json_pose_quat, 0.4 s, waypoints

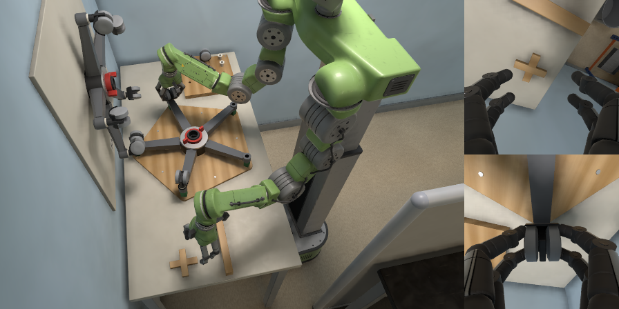R 447 -435 107, 7 -18 -98, 97 25 3, 37, tips 18 -25 145, 18 28 146, -18 28 146, -18 -26 145. L 482 301 139, 19 6 -98, -30 95 0, 78, tips 18 47 146, 18 -47 147, -18 -47 146, -18 47 147. Base. Camera 499 719 1259, -16 -54 -82, -96 28 1
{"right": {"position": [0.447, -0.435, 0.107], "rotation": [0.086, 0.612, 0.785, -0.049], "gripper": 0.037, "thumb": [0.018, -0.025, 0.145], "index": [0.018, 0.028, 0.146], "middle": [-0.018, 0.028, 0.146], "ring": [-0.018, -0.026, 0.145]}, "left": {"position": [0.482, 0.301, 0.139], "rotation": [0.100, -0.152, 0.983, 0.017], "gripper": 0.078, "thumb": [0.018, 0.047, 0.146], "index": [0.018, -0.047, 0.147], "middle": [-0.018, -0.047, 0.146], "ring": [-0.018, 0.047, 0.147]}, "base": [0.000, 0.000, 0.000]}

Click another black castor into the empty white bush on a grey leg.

{"right": {"position": [0.446, -0.433, 0.081], "rotation": [0.066, 0.613, 0.786, -0.037], "gripper": 0.023, "thumb": [0.018, 0.015, 0.122], "index": [0.018, -0.029, 0.107], "middle": [-0.018, -0.029, 0.107], "ring": [-0.018, 0.029, 0.107]}, "left": {"position": [0.480, 0.302, 0.139], "rotation": [0.100, -0.152, 0.983, 0.016], "thumb": [0.018, 0.048, 0.146], "index": [0.018, -0.048, 0.147]}}
